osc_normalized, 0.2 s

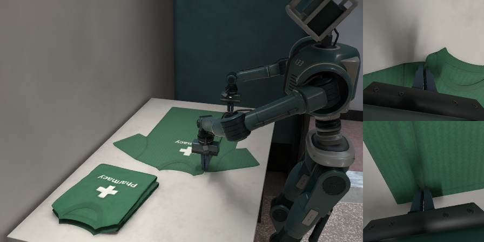R 408 -524 815, 0 0 -100, 100 -7 0, 4. L 456 88 815, 0 0 -100, 100 -8 0, 4. Base. Camera 256 1462 1658, 20 -89 -41, -98 -21 -1

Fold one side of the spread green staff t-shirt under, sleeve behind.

[0.013, 0.001, 0.043, -0.005, -0.012, 0.002, 0.98, 0.013, 0.002, 0.046, 0.000, 0.000, 0.000, 1.00, 0.000, 0.000, 0.000]
